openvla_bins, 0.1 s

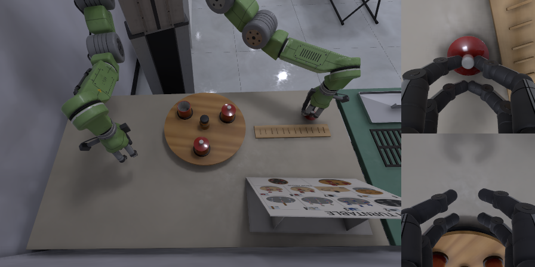R -258 56 677, 3 43 90, -51 -77 39, 26, tips 18 -21 147, 18 21 147, -18 21 147, -18 -21 147. L 472 -98 852, 3 43 90, -33 86 -40, 11, tips 19 13 146, 18 -14 145, -18 -6 143, -18 6 143. Base. Camera 774, -3 -43 -90

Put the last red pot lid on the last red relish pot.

128 128 128 128 128 128 53 128 128 128 128 128 128 128 128 128 128 128 128 122 128 122 128 128 128 0 128 128 128 128 128 128 128 128 129 128 128 128 128 128 128
